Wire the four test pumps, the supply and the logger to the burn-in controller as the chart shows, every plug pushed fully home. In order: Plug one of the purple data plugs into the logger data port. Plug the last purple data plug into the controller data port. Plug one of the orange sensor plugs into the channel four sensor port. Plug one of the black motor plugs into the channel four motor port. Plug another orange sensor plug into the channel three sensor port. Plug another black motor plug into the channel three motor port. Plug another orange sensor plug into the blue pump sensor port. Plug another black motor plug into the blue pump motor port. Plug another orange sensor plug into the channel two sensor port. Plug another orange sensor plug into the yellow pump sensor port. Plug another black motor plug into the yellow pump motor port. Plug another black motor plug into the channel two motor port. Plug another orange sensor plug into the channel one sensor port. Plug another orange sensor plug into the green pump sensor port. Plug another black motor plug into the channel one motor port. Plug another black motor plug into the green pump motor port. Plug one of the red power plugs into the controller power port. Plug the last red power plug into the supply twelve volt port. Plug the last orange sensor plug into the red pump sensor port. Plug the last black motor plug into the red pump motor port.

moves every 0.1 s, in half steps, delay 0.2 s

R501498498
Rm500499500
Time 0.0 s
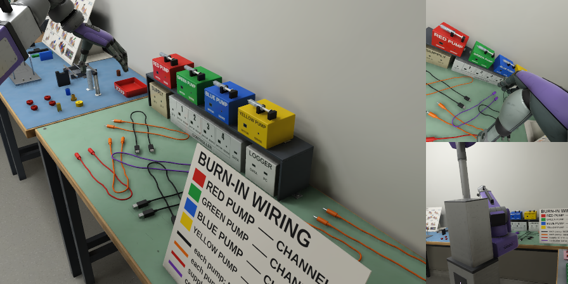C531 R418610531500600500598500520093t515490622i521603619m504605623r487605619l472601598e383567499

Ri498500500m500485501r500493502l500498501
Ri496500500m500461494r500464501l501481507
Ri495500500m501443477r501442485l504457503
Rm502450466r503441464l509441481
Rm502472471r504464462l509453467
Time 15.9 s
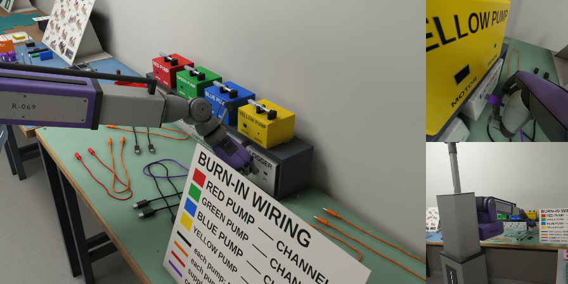C531 R516673495527589536564511424000t517534605i519559603m507532569r493529563l483531556e460620487

hold
hold
hold
R496500498t504521486i505480485
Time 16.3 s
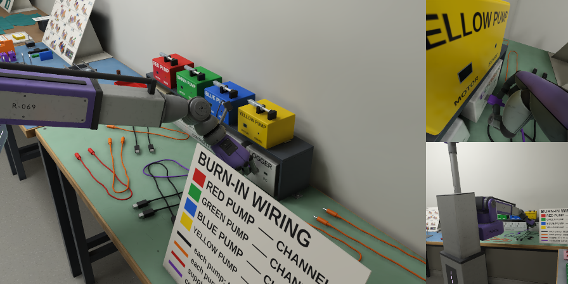C531 R517673495530589533562508422000t516534605i519559604m507532569r493529563l483531556e460621488

R494500495
R494500495t504520486i505481486
R497500496498502499500t503518488i504482488
R498500499498506499500t502513491i503486491l501500500
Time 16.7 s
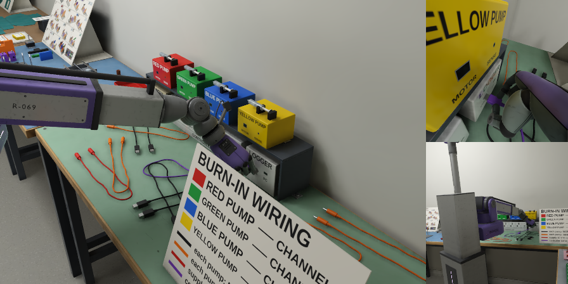C531 R516673495530589533562508422000t517534605i519559603m507532569r493529563l483531556e459621488

R498500499498508499500t501509494i502491495m500500499r499500498l501500499
R500500500t501508494r499500499l501500500
R502500501t501508495
R505498503m500500501l500500501
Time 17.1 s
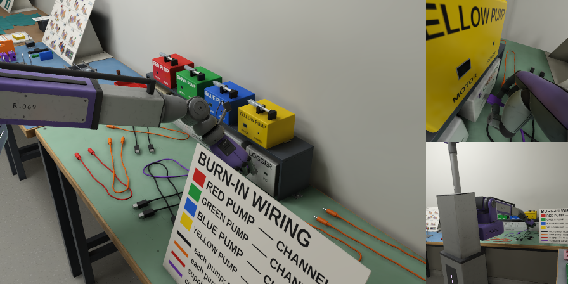C531 R516674495532590531559507420000t518534605i519560604m507532569r492529563l483531555e459621489

R505498503t501509494i502489494
R507500503502502501500t502511493i502487492l501500502
R507502503505504504500t502513492i502485491
R507502503505504504500t502515491i501484490l501500501
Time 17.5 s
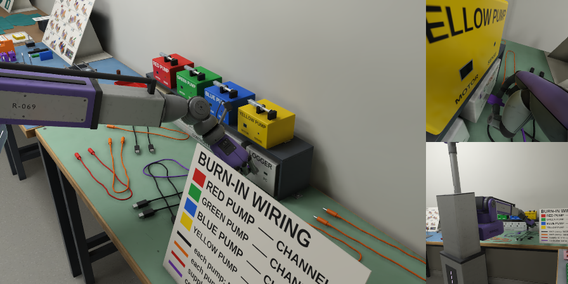C531 R516674495532590531559507419000t517534604i521560604m507532570r492529563l482531556e459621490

Rt503516490i502483489
R505500503t504518488i504482487
hold
Ri504482488
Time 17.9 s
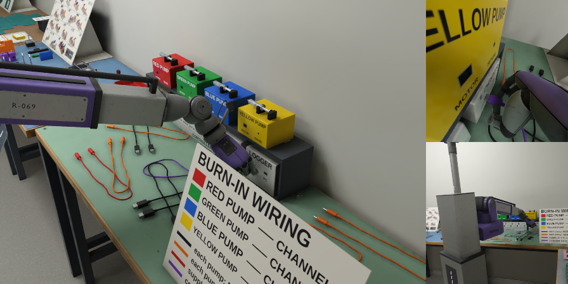C531 R517674495531590532557510418000t517534604i519560603m507532570r492529564l483531556e461621490

hold
hold
hold
R497500496
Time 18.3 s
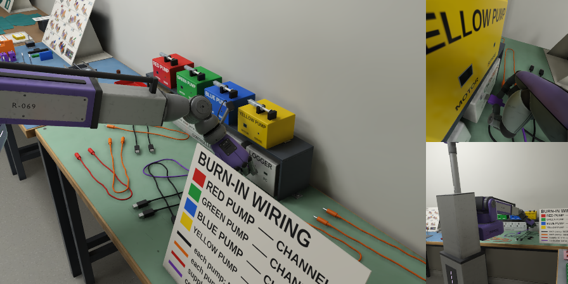C531 R516674495531590532557510418000t517534604i519560603m507532570r492529564l483531556e460621490

R492500494
R491500491501494498500
R494498495503488493500t502515491i503485492m500500499
R497494496506478487500t501510494i502490495r500500498l501500499
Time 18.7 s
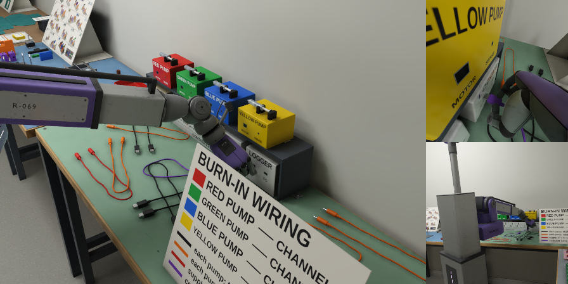C531 R516674495531590532557510419000t518534605i519560603m507532570r492529564l483531556e460621489

R499492497507474486500t501508495i502491496l501500500
R501494498505480489500t501509494i502490494r500500499
R504496500t501511493i502487493
R505498503t500508494i501490494
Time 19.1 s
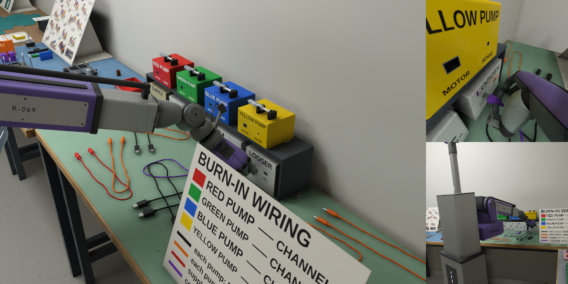C531 R515673494533586540569507428000t519534605i519560604m507532569r492529563l483531555e456622484

R505498503
R504498502504502502500t501509494i502489494l501500501
R503500504505504504500t501511493i502487492m500500501
R504500502505504504500t501513492i503486491
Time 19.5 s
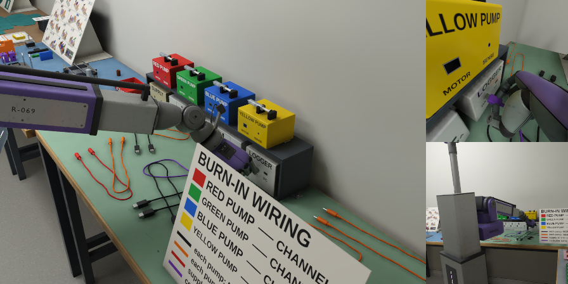C531 R516673495533585541570507429000t518534604i519560604m507532569r492529563l483531555e456623483

Rt502515491i501484489
Rt504516490i497483488
Rt505518488i502481487
R500498500i504482488
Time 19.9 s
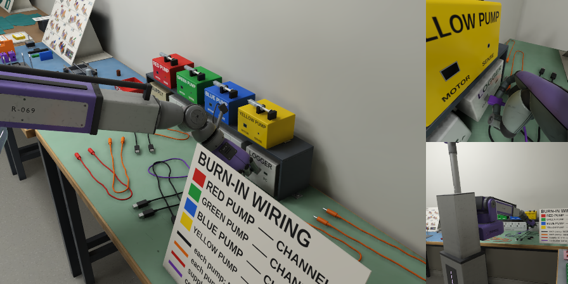C531 R517673495532585542569510428000t517534604i519560603m507532570r492529563l483531556e457622483

hold
hold
hold
hold
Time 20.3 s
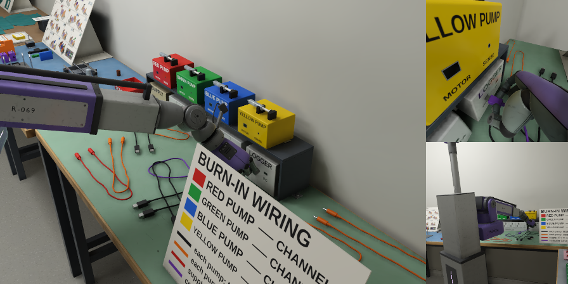C531 R517673495532585542569510428000t517534604i519560604m507532570r492529563l483531556e457622483

R502498501502508501500
R504498502503514504500t504521486i505480485
R504500502500514500500t504522485i505479484
R504500502495508496500i505479485
R502500501494504495500
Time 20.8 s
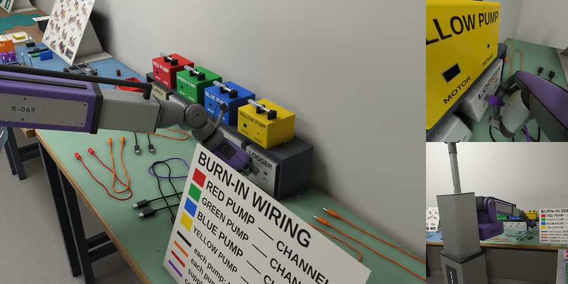C531 R517673495533585542566511425000t518534605i519560603m507532570r492529563l483531556e457622484

R502500501496502498500
hold
hold
R506500501502496501500t505525481i506477481l500500501
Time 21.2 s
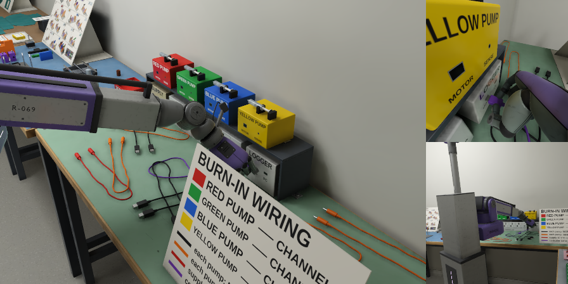C531 R517673495536585538563508423000t517534605i519560603m507532570r492529563l483531556e457623486

R507498503504494502500t505528477i507474477
R509498504503500504500t505529477
R510500507501508503500i507474476
R512502508498512499500
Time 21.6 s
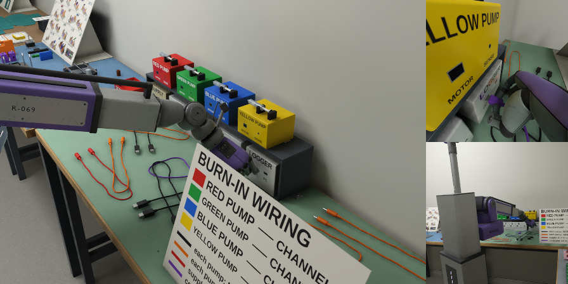C531 R517673496535585540564509424000t517534604i519560603m507532570r492529563l483530556e457623485

R511502510498510499500
R513502511500508500500
R515504511504506502500
R517504510508506506500
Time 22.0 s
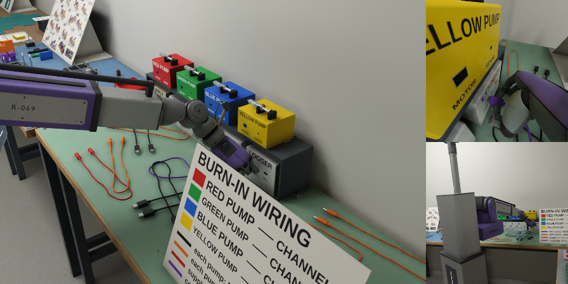C531 R518673496537585537559509420000t516535604i519560603m507532570r492529563l482530556e458623488

R517506510509506509500
R515504510
R510502507500502500500
R510502507
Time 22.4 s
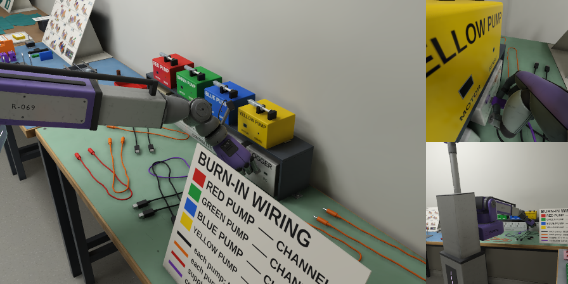C531 R519673497537584540555514418000t516535605i519560603m507532570r492529563l482530556e461622489

hold
hold
hold
hold
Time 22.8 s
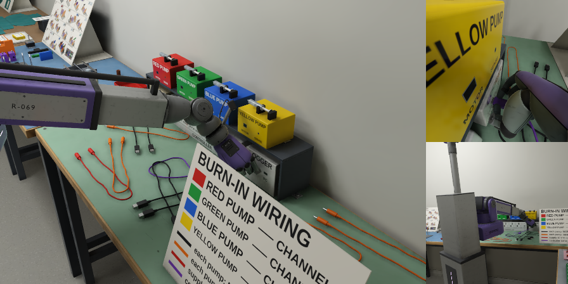C531 R520673497537584539555514417000t516535605i519560603m507532570r492529563l482530556e461622489

hold
R500500500496496500500
R494498495491494496500t505524484i505478484
Rt501509495i502492496
